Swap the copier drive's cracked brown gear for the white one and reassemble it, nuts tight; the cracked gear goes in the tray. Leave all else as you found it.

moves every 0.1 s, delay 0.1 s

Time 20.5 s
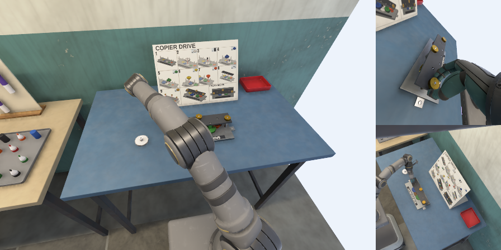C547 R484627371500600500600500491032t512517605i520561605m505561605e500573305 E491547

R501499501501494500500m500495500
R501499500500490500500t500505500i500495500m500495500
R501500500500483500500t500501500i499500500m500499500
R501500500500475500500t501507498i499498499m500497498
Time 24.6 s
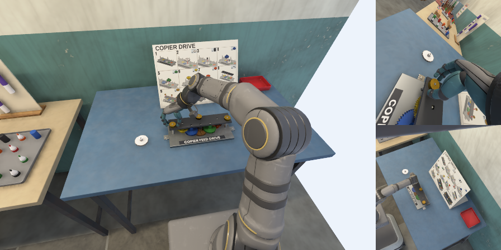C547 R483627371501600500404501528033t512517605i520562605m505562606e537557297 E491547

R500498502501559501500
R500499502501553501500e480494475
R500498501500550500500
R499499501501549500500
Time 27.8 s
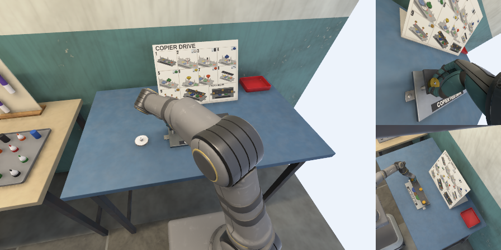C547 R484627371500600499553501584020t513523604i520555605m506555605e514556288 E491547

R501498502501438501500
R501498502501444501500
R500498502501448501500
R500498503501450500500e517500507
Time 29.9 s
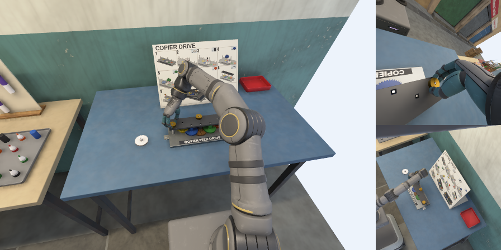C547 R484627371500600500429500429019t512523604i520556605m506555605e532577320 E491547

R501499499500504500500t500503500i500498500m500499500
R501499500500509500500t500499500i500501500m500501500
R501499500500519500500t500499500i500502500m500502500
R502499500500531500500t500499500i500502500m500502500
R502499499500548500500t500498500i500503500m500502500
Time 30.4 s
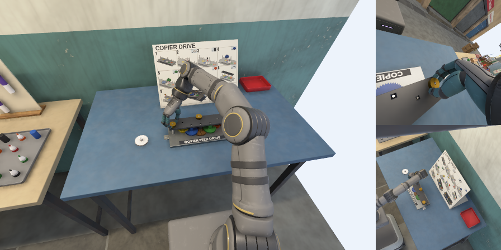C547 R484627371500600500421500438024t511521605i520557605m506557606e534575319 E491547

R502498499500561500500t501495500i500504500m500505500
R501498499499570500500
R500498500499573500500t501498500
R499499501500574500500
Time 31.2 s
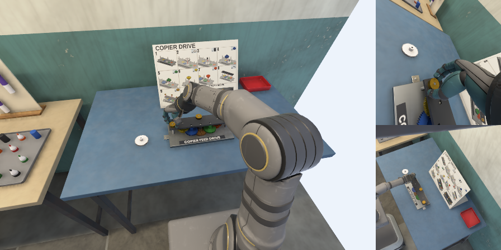C547 R484627371501600499430501572032t512517605i520561605m506562606e533553288 E491547

R499499501501550500500
R500499500501549501500
R501499500500552500500
R501500501500559500500
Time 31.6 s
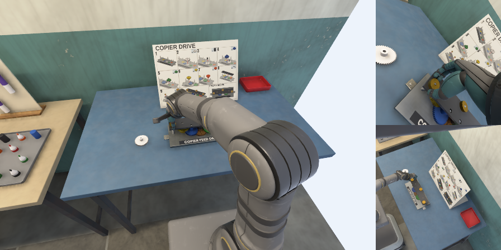C547 R483627371500600499480501598032t512517605i520561605m506562606e527551282 E491547

R501500501501567499500e468510516
R500500501501572499500
R500500500501574498500
R500500500500574499500
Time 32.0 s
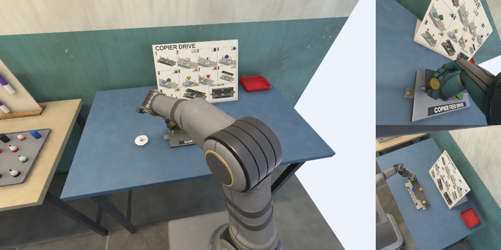C547 R484627371499600499551501586032t512517605i520561605m506562606e519554286 E491547

R501501500500574499500
R501501500500573499500
R501501500499564499500
R501501500499543499500
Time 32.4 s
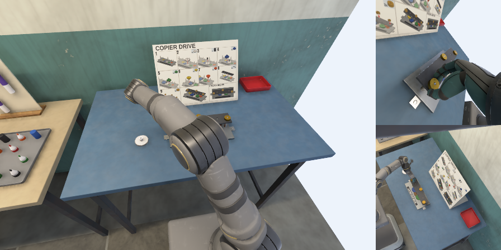C547 R484627371499600501598500519032t512517605i520561605m506562606e505565298 E491547

hold
hold
hold
hold
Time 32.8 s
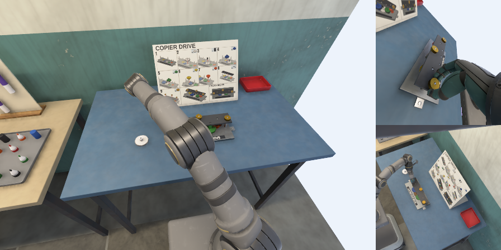C547 R484627371500600500600500491032t512517605i520561605m506562606e500573305 E491547

R501500500500499500500t501506500i500495500m500494500
R501500500500497501500t501507500
R501500500500494501500i500495500m500494500
R501499500500490500500t500502499i499499500m500499499
R501499500500483500500t500506498i499498499m500497498
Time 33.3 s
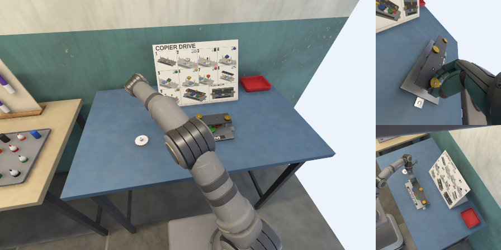C547 R484627371500600500600500495023t513521605i520557605m506556606e501572304 E491547

R500499500501474500500t501513497i499495499m499495498
R501499500501459500500t501517495i499492498m499493497
R501499500501444500500
R501499500500433500500t501517495i499491498m500492498
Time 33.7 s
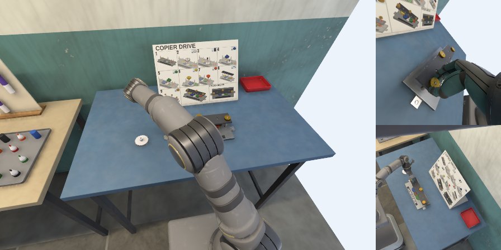C547 R484627371500600500596500527020t513523604i520556605m505555605e503567299 E491547

R501499500500428500500
R502498500500427500500t501518494i499490497m500492497
R502498501500428500500
R501498501500433500500
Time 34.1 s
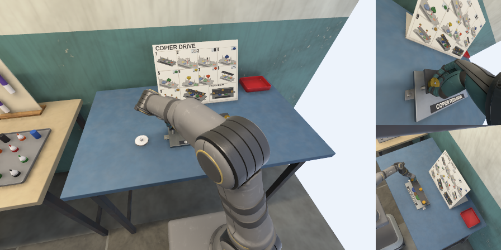C547 R484627371500600500547500589019t513523604i520556605m505554605e516555287 E491547

R500498502500440501500
R500498503500445501500
R500498503501449501500
R500498503501450500500e517501510
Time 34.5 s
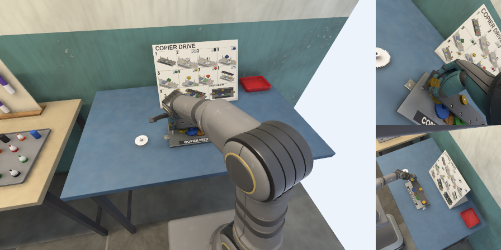C547 R484627371500600499479501598019t513524604i520556605m505555605e525551281 E491547

R500498502501449500500
R500498502501443501500e523507528
R500498501500436501500
R500498500500430502500
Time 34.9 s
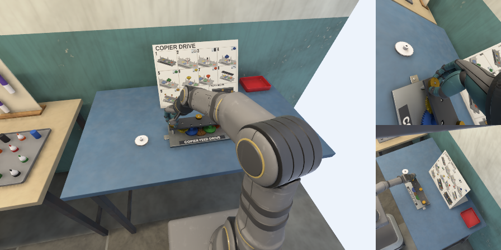C547 R484627371501600500428501570019t513523604i520556605m505554604e530552286 E491547

R500499500500427502500
R501499500500426502500
R501499499500426501500
R500499499500426500500
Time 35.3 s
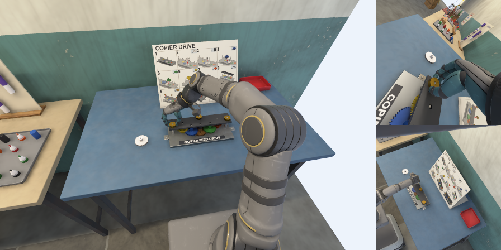C547 R484627371500600501400500495019t513523604i520556605m505554604e537560302 E491547

R500499499500431500500
R501500499499452500500t500518494m500494498
hold
R501499499499492499500
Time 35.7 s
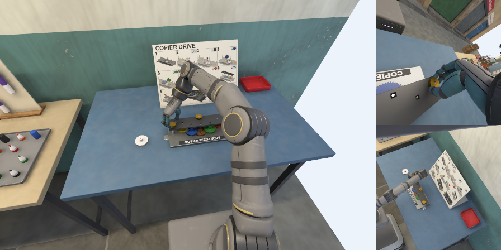C547 R484627371499600500427499432019t512524604i520556605m505554605e534575319 E491547

R501499499500498499500
hold
Rt502517495
R501499499500502500500t501508498i499496499m500497499
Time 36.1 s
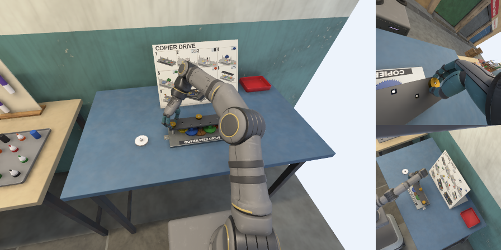C547 R484627371499600500430500429019t511524604i520556605m505555605e532577320 E491547

R501499499500505500500t501500500i500501500m500500501
R501499499500513500500t500499500m500501500
R501499500500522500500t500499500i500502500m500502500
R501499500500538500500t500499500i500502500m500502500
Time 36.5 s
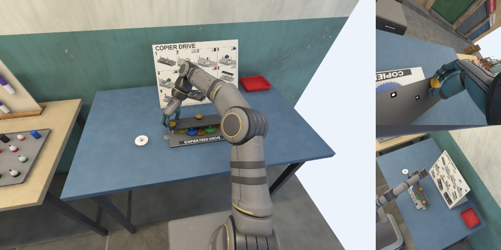C547 R484627371500600500426500433022t511521604i520557605m504556606e533576319 E491547

R501499500500553500500t501498500i500504500m500503500
R501499499500565500500t501496500m500504500
R501498499500571500500
R500499500500573501500
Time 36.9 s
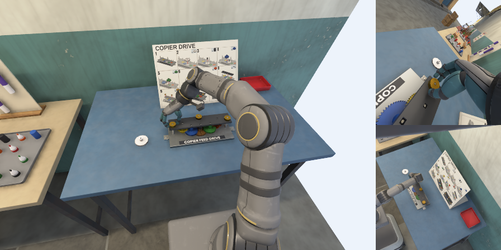C547 R483627371500600500401500488029t511518604i520561605m504560605e538564308 E491547

R499499501500574501500t501499500
R499499501500569501500m501501500
R500499502500562500500
R500498502500555500500
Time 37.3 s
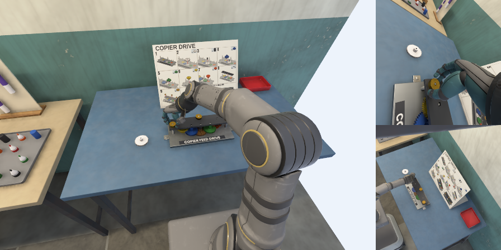C547 R483627371500600500424501565032t512517604i520561605m505561605e533553290 E491547

R499499502500551500500e481496480
R499499501500549501500
R500499500501549500500
R501500500501555500500
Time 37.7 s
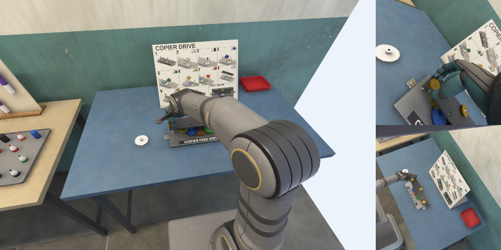C547 R483627371500600499471501596032t512517604i520561605m505562605e528551282 E491547

R502500500501563499500
R501500501501570499500
R501500501501573499500e459519527
R500500501501574499500
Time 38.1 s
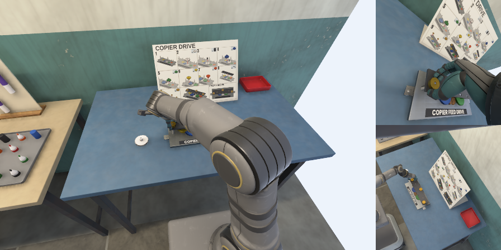C547 R483627371499600499540501592032t512517604i520561605m505562605e521553284 E491547

R500501500500574499500
R500501500499574499500
R501502500499573500500
R501501499499556500500
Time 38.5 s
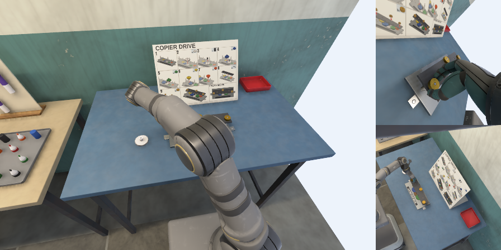C547 R484627371499600500595501531032t512517604i520561605m505562605e507562296 E491547

R501501499499533500500
hold
R501500500500503500500
hold
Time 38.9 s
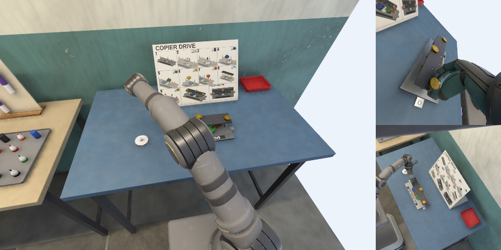C547 R484627370499600500600501492032t512517604i520561605m505562605e501573305 E491547

hold
R501499500500499500500t500504500i500497500m500496500
R501499500500497500500t500505500i500495500m500495500
R501499500500494500500t500505500m500495500
R501499500500490500500t500504500i500495500m500495500
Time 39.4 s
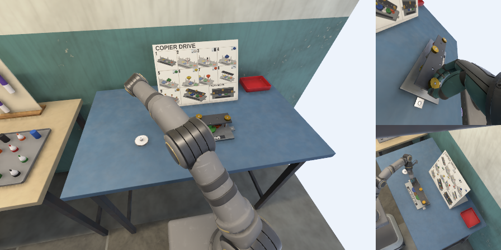C547 R484627371500600500600500493025t512520604i520558605m505558605e501573305 E491547

R501499500500483500500t500501500i499500500m500499500
R501499500500475500500t501507498i499498499m500497498
R501500500500459500500t501512497i499495499m500496498
R501499500500444500500t501513496i500494498m500495497
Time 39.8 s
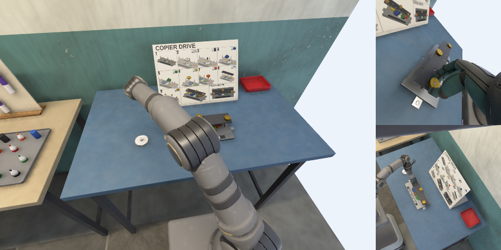C547 R484627371500600500599500513022t513522604i519557605m505556605e502569301 E491547

R501499500500432500500i500493498m500494498
R501499500500428500500t501513496i499493498
R501498501500427500500t501515496i499492498m500493498
R501498501501428500500t501517495i499491498
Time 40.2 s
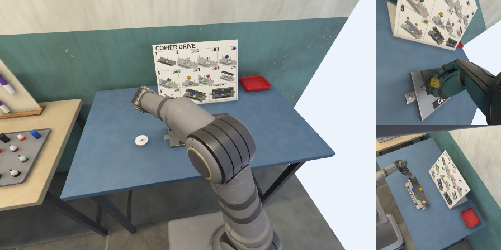C547 R484627371500600500564500577020t513523604i520556605m506555605e512557290 E491547

R501498501501433500500t501518495m499492498
R500498502500440501500m499492497
R500498503500445500500t501517495i498490497
R500498503500449500500
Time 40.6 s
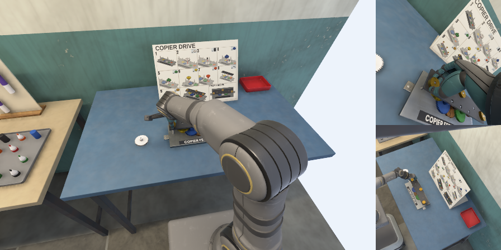C547 R484627371500600499494501600019t513524604i521556605m505555605e524552282 E491547

R500498503501450500500e517500509
R500498502501449500500
R500498501501443501500e523507528
R499498500500436501500
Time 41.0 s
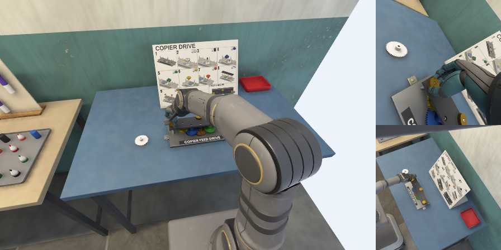C547 R484627371502600500441501581019t513523604i520556605m505554605e529552284 E491547

R500498500500430502500
R500499500500427502500
R501499500500426502500
R501499499500426501500
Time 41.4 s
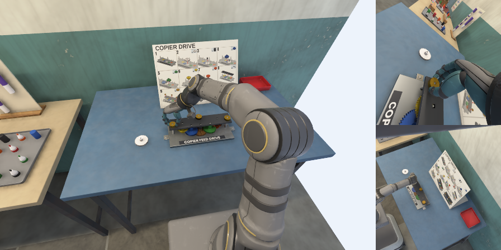C547 R484627371500600500401500516019t513523604i520556605m505554605e536557297 E491547

R501499499500426500500
R501500499500432500500
R501500499500452499500
hold
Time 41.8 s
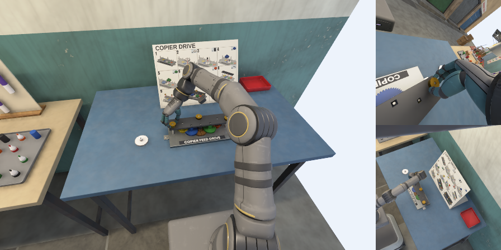C547 R484627371499600501421500439019t513523604i520556605m505554605e536572316 E491547

hold
hold
R501499499499500500500
hold
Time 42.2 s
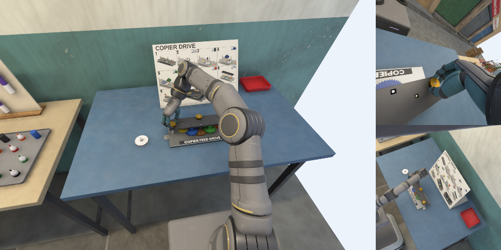C547 R484627371500600501430501429019t512523604i520556605m505554605e532577320 E491547

hold
R501499499500501500500t501516495m500494498
R501499499500503500500t500508498i500496499m500497499
R501499499500508500500t501500500i500501500m501500500
R501499499500517500500t500499500m500501500
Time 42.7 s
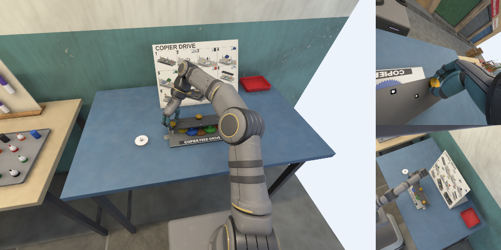C547 R484627371500600500429500429020t511523604i520556605m504554605e532577320 E491547

R502499500500529500500t501499500i500502500m500502500
R502499500500545500500t501499500i500502500m500502500
R502499500500559500500t501497500i500504500m500503500
R501498499500569500500t501496500m500504500
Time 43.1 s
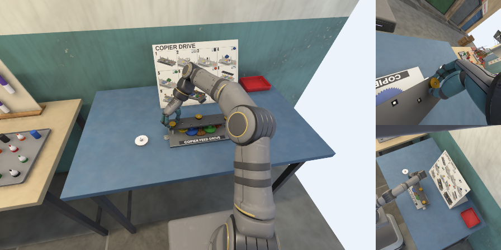C547 R484627371500600500413500451024t511520604i520558605m505557605e536571315 E491547

R500498499500573500500t500497500i500502500m500503500
R499498500500574500500
R499499501501572500500m500501500
R499499502501566500500
